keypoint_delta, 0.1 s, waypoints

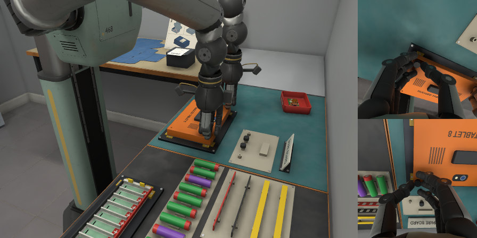R 79 415 644, 2 100 3, 30 -3 95, 13, tips 0 -15 145, 23 6 147, 0 16 147, -23 5 147. L 161 414 825, 0 100 3, -8 3 -100, 14, tips 0 16 145, 23 -8 147, 0 -17 147, -23 -6 147. Base. Camera 467, -1 50 86, 100 1 0

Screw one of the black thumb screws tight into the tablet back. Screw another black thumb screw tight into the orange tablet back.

R499500500505499512497500487t500516494i500495497m500491497r500496497 L500500500501500514499501486t500494498i500503499m500504499r500502499 B499500500
